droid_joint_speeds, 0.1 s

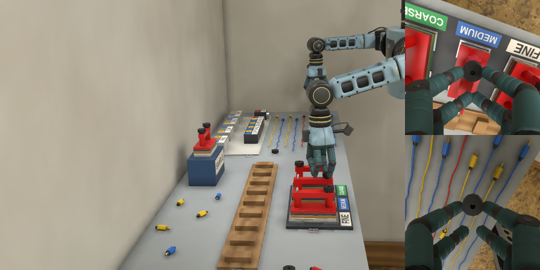R joints 112 96 -113 112 -93 90 -6, 371 -453 134, 0 0 -100, -92 -39 0, 22, tips 19 -19 131, 19 20 131, -19 13 129, -19 -13 130. L joints 27 99 -42 88 -82 75 99, 368 580 103, 0 0 -100, -29 96 0, 19, tips 19 18 130, 19 -18 130, -19 -6 126, -19 5 126. Torso joints 740. Base. Camera 383 2104 596, 19 -95 -24, -98 -18 -6

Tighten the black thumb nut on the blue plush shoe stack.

[0.00, 0.00, 0.00, 0.00, 0.00, 0.00, 0.00, 0.94, 0.000, 0.000, 0.000, 0.000, 0.000, 0.000, 0.000, 0.000, 0.000, 0.000, 0.000, 0.000, 0.00, 0.12, -0.08, 0.20, 0.06, -0.10, -2.05, 0.96, 0.001, 0.021, 0.011, 0.000, -0.020, 0.010, 0.000, -0.021, 0.011, 0.000, 0.021, 0.011, 0.000, 0.000, 0.000, 0.00]
